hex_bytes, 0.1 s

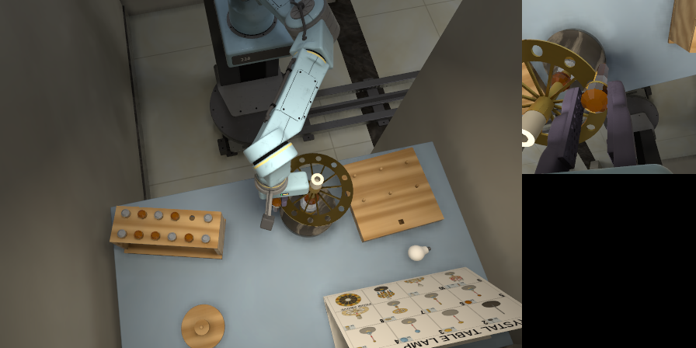R 9 877 258, 2 98 -21, -99 -1 -12, 21. Base. Camera 1947, -2 94 35, 100 2 0

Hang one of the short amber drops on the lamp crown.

8147717ED7F47ED83FFFB800800800
